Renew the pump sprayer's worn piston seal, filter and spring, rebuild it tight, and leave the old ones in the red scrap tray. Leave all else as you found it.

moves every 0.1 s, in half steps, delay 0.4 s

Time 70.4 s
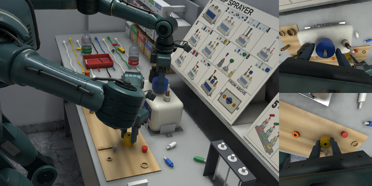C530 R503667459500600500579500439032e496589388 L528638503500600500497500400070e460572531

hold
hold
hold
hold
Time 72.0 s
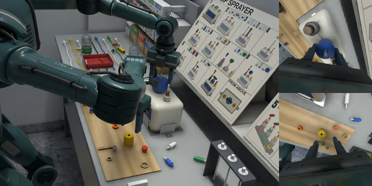C530 R504649453501600500579500439052e495581382 L529639504499600500596500472057e460572530

R508460450 L502498501501382496500
R506482472 L502498501503384497500
R503494491 L502498501503382499500e497488497
R500500500 L502498501503382497500
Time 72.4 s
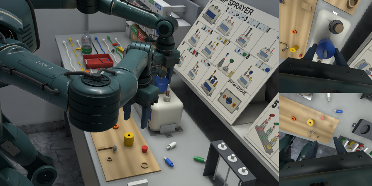C530 R507632436500600500579500439052e486573365 L529638504499600499583501555057e460571530

L502498501503384497500
L503498503503384499500
L503498503503382499500e502490490
L503498503503382499500
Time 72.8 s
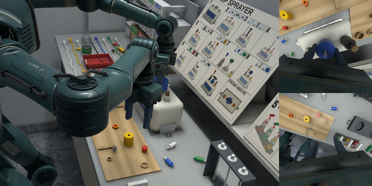C530 R507629430500600500579500439052e482572360 L528638503499600499512501599057e460569530

L501498503503382499500
L501498503503382499500
L501498503503384499500
L501498503503384499500
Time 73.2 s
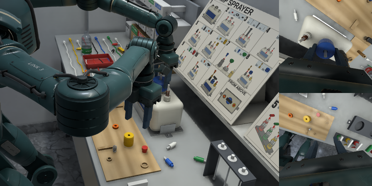C530 R507629431500600500579500439052e482572360 L529638503500600499432501573057e460568529

L501498503502382501500
L501498503502382501500
L501498503503390499500e501492492
L501498503503432499500
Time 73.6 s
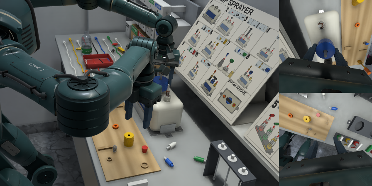C530 R507629431500600500579500439052e482572360 L529638503500600499400500496057e459567529

L501498503502474501513
hold
hold
L498502499
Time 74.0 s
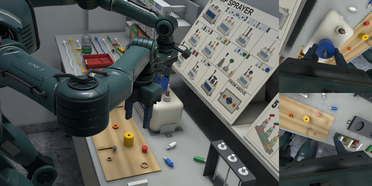C530 R507629431500600500579500439052e482572360 L529638503500600500434500425057e460566528

L498502499500510500500
L500500500500548500500
L500500500500588500500
L500502500500608500500e501502504
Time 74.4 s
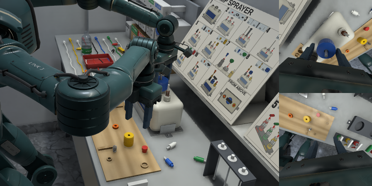C530 R507629431500600500579500439052e482572360 L529638504500600500438500422070e460566528

L500500500499614502500
L501500498499614502500
L500500500499614502500
L500500500500614500500e498500506
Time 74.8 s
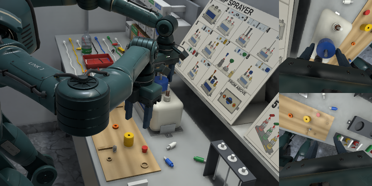C530 R507629431500600500579500439052e482572360 L529638504500600500410500456070e460567529

L500500500500612500500
L500500500500612500500
L500502500501614503500e499504497
L500500500501614503500
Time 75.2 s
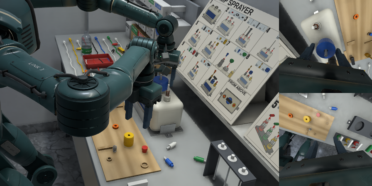C530 R507629431500600500579500439052e482572360 L529638504500600500407500538070e460568529

L500498500499614502500
L500500500499612502500
L500500500500612500500e502502501
L498502499500614500500
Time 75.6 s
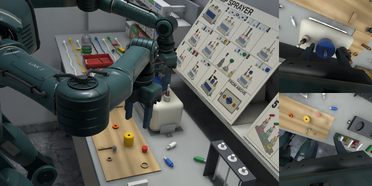C530 R507629431500600500579500439052e482572360 L529638504500600500466500594070e460569530

L500500500500614500500
L500500500499614502500
L500500500501614503500e499500496
Re499498502 L500500500500612500500
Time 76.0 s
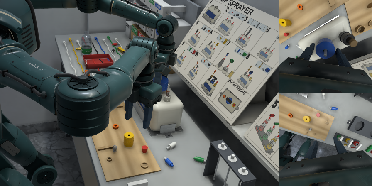C530 R507629431500600500579500439052e482572360 L529638504500600500538500593070e460570530

L500500500500612500500e499502502
L499502502500614500500
L501496498500606500479
L498502499499566502500
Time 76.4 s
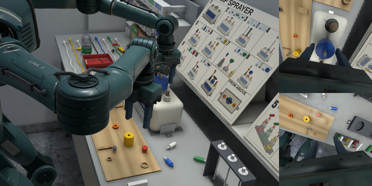C530 R507628431500600500579500439052e482571360 L529638504499600500597501523070e460571530

L500500500500524500500
hold
hold
L500500500500500500500
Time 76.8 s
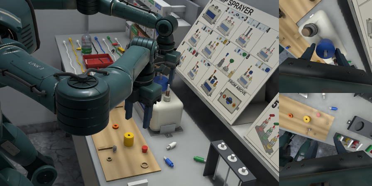C530 R507629431500600500579500439052e482571360 L529638504500600500585500448061e459572531

hold
hold
L500500500500454500500e500490494
L500500500500406500500
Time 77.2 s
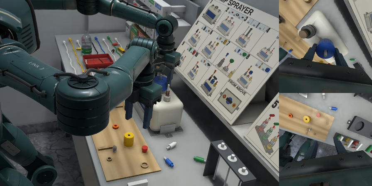C530 R507629431500600500579500439052e482571360 L529638504500600500583500444056e459573531

L500500500501388498500
L500500500501388498500
L502500501501386498500e501496498
L502500501501386498500
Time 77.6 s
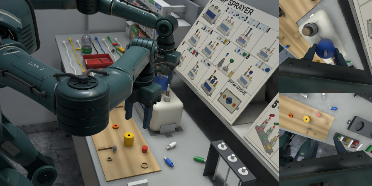C530 R507629431500600500579500439052e482572360 L529638504500600500594500465056e460572531

L502500501501386498500
L502500501501386498500e498488499
L502500501501386498500
L502500501501386496500
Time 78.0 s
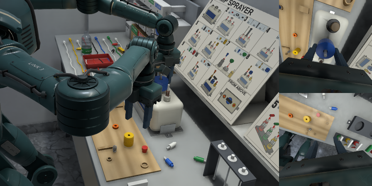C530 R507629431500600500579500439052e482572360 L529638504499600500593501536056e460571530

L502500501503386497500
L502500501503386499500e499494496
L502500501503386499500
L501500503503388499500
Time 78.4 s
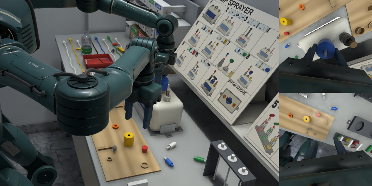C530 R507629431500600500579500439052e482571360 L528638503499600499525501597056e460570530

L501500503503388499500e499490496
L501500503503386499500
L501500503503386499500
L501500503503386499500e501492492
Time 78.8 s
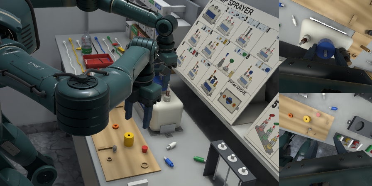C530 R507629431500600500579500439052e482572360 L529638503500600499444501583056e459569530

L501500503503386499500
L501500503503386499500
L501500503501386498500e502492494
L501500503501394498500
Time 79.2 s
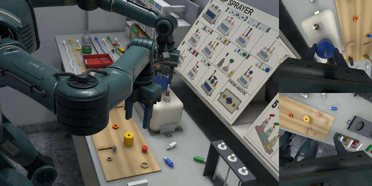C530 R507629431500600500579500439052e482571360 L529637503500600499401500514056e460568530

L501500503503434499500
L501500503503474499514
hold
hold
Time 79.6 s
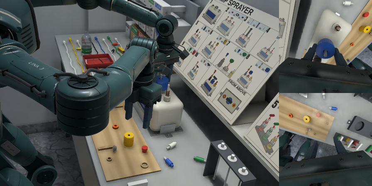C530 R507629431500600500579500439052e482571360 L529637503500600500423500436056e460566528

L501500498500502500500
L501500498500510500500
L498500499500548500500
L498500499499588502500e496500505
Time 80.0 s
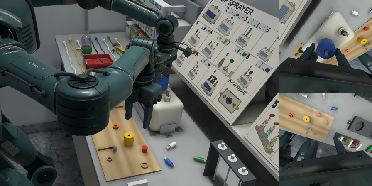C530 R507629431500600500579500439052e482571360 L529637504500600500438500422070e460566528

L500500500499608502500
L501500498500612500500
L500502500500614500500e501502504
L500500500499614502500
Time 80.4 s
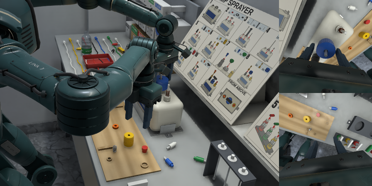C530 R507629431500600500579500439052e482571360 L529637504500600500421500439070e460566528

L502498501501614503500
L500500500500614500500
L500502500500614500500e501502504
L499500502499612502500
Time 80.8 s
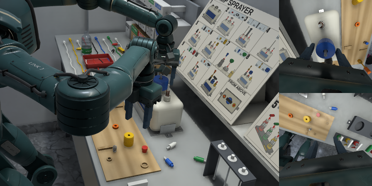C530 R507629431500600500579500439052e482572360 L529638504501600500402501518070e459567529

L500500500501612503500
L500502500500614500500
L500500500500614500500e501502503
L500500500499612502500
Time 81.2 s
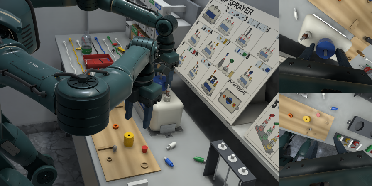C530 R507629431500600500579500439052e482571360 L529637504501600500448500585070e459568530

L501498498499612502500
L498500499500614500500e501502503
L499500502500614500500
L500500500502614501500
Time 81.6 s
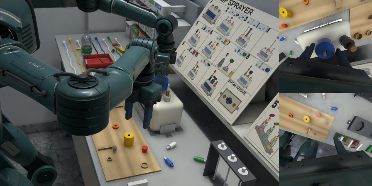C530 R507629431500600500579500439052e482571360 L529637504500600500528500596070e459570531

L501500498502614501500e501500496
L501502498499614502500
L500500500499612502500
L499502502500604500479
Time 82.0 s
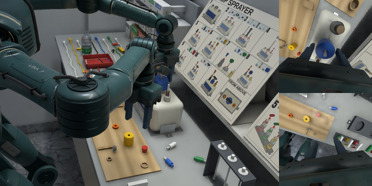C530 R507629431500600500579500439052e482573360 L529637504500600499590500543070e459571531

L499500502500566500500
L500500500500524500500
L501500498500504500500
hold
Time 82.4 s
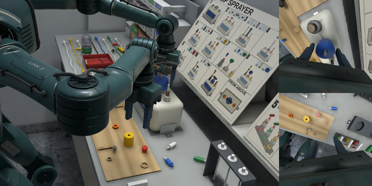C530 R507629431500600500579500439052e482571360 L529637503499600500592500462070e460572530

hold
L500500500500492500500
L500500500500454500500e499492497
L500500500500410500500
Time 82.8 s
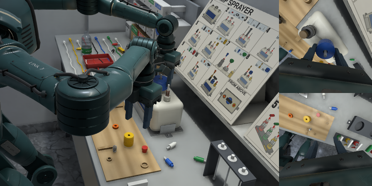C530 R507629431500600500579500439052e482571360 L529637504500600500583500444057e460572531

L501498498501390498500
L501498498501388498500e500494500
L501498498501386498500
L503498499501386498500
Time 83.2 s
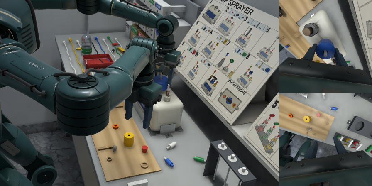C530 R507629431500600500579500439052e482571360 L529637504500600500594500465056e460572531

L503498499501386498500e498492499
L503498499501386496500
L504498499501386496500
L504498499501388496500e501490498
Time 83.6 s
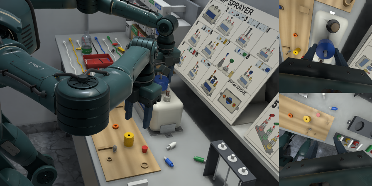C530 R507629431500600500579500439052e482572360 L528637504499600499589501546056e460571530

L504498501503388497500
L504498501503386499500
L504498501503386499500e500492494
L503498503503386499500
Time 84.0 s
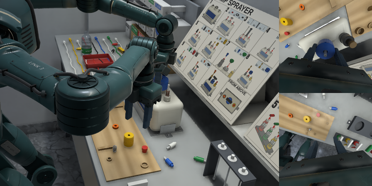C530 R507629431500600500579500439052e482571360 L528637504499600499535501594056e459570531

L503498503503386499500
L503498503503386499500e503494492
L503498503503386499500
L503498503503386499500e502490488
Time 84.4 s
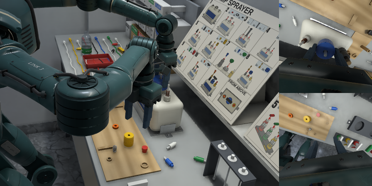C530 R507629431500600500579500439052e482572360 L528637503500600499445501583056e459569530

L502498505503386499500
L501498504501386498500
L501498504501386498500
L501498504503394499500e501492492
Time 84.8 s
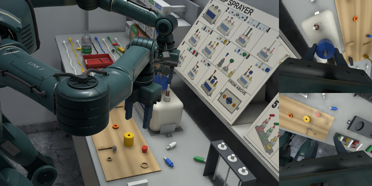C530 R507629431500600500579500439052e482572360 L529637503500600499401500514056e459567530

L501498504503434499500
L501500504503474499500
hold
hold
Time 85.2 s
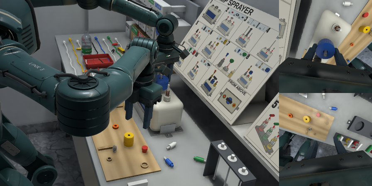C530 R507629431500600500579500439052e482572360 L529637503500600500423500436056e460566529

hold
L499500504503502499513
hold
hold
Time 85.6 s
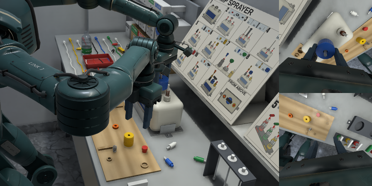C530 R507629431500600500579500439052e482572360 L529637503500600500438500422056e460566528

hold
L501498498500508500500
L500500500499546502500
L500500500499588502500
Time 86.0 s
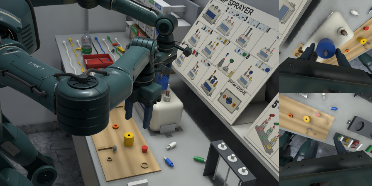C530 R507629431500600500579500439052e482572360 L529637504500600500438500422069e459565528

L500502500500610500500e501500503
L500500500500614500500
L500500500500614500500
L500500500499614502500
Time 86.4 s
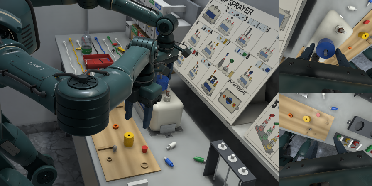C530 R507629431500600500579500439052e482572360 L529637504500600500421500438069e460566528

L500500500501614503500e501506498
L502500501502612501500
L500500500500612500500
L500502500499614502500e499506502
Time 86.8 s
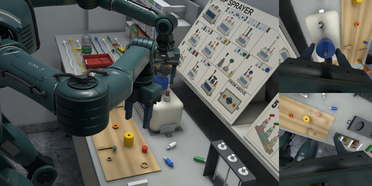C530 R507629431500600500579500439052e482572360 L529637504501600500402501518069e459567530

R500500500 L500500500499614502500
L501498498499612502500
L500500500500612500500e501504503
L499502502500614500500
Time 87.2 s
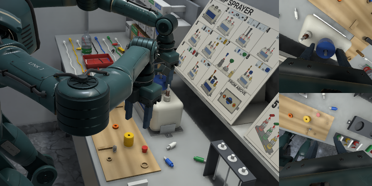C530 R507629431500600500579500439052e482572360 L529637504501600500447501585069e459568530

L499500502502614501500
L498500499501614503500e499502497
L501500498499614502500
L501500498500614500500
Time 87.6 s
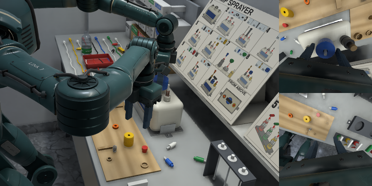C530 R507629431500600500579500439052e482572360 L529637504500600499528501596069e459569530

L500502500500612500500
L499500502500612500500e502498501
L500500500499614502500
L501498498500606500479
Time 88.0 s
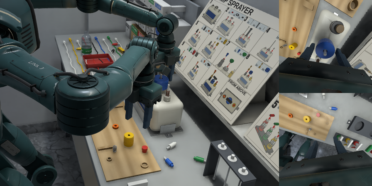C530 R507629431500600500579500439052e482571360 L529637504500600499590501543069e460570530

L500500500500566500500
L499500502502524501500
hold
L500500500500500500500
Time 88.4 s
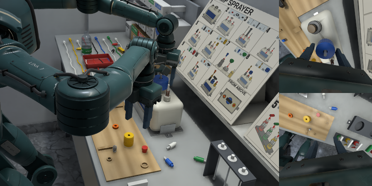C530 R507629431500600500579500439052e482572360 L529637504500600499592500462069e460571531

hold
L500500500500492500500
L500500500500454500500
L500500500500410500500e499494497
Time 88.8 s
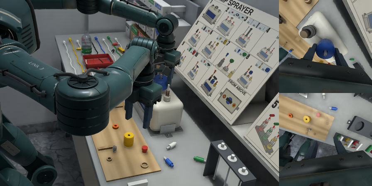C530 R507629431500600500579500439052e482571360 L529637504500600500583500444057e460572531

L500500500501390498500
L501500498501388498500
L501500498501388498500e501494498
L503500499501386498500
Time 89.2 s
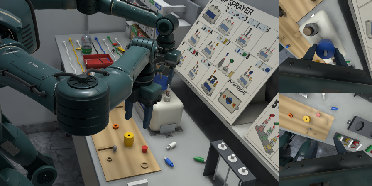C530 R507629431500600500579500439052e482571360 L529637504500600500594500465057e460572531

L503500499501386498500
L503500499501386496500e499490502
L502500501501386496500
L504500501503386497500
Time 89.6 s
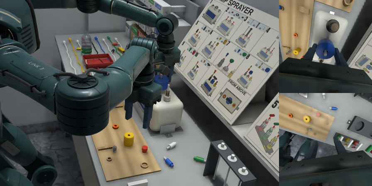C530 R507629431500600500579500439052e482572360 L528637504499600499589501546057e460571530

L504500501503386499500
L504500501503386497500e502490494
L504500501503388497500
L503500503503388499500
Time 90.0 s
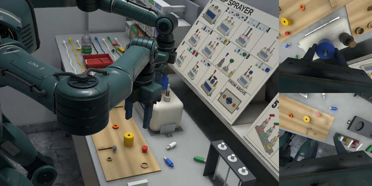C530 R507629431500600500579500439052e482571360 L528637504499600499535501594057e459569531

L503500503503386499500e501490492
L503500503503386499500
L503500503502386501500
L503500503502386501500
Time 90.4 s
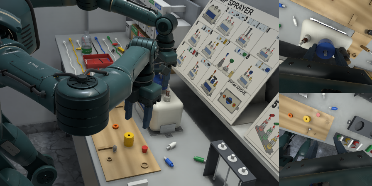C530 R507629431500600500579500439052e482572360 L528637503500600499445501583057e459568531

L502500505502386501500e499494491
L501500504503386499500
L501500504503386499500
L501498503501394498500e499492496
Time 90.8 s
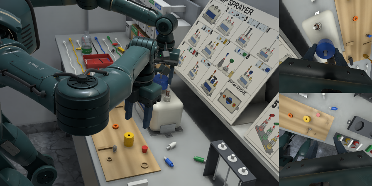C530 R507629431500600500579500439052e482571360 L529636503500600499403501525057e459567530

L501496503500432500500
L499492502
hold
hold
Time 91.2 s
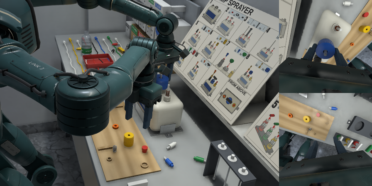C530 R507629431500600500579500439052e482571360 L529636503500600500423500436057e460566529

hold
L499476502
L499452502
L500434500
